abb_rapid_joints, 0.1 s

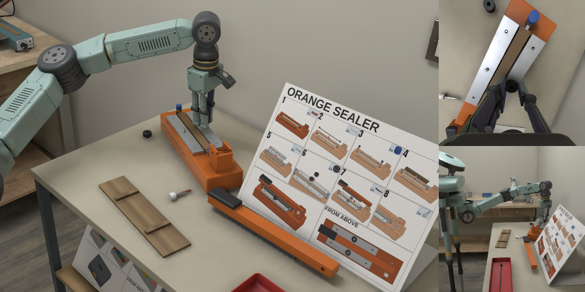R joints -25 111 82 67 73 105 37, 808 -121 937, 0 0 -100, 99 12 0, 22. Torso joints 531. Base. Camera -86 -970 1630, 63 56 -53, 68 -73 3
MoveAbsJ [-24.6,110.8,82.3,67.4,73.1,104.5,36.5], vmax, fine, tool0;
g_MoveTo 22.2;
Set_torso [531.2];
Set_base [0.0,0.0,0.0];

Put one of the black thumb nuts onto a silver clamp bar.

MoveAbsJ [-24.8,110.4,82.5,68.1,73.3,104.1,36.2], vmax, fine, tool0;
g_MoveTo 16.0;
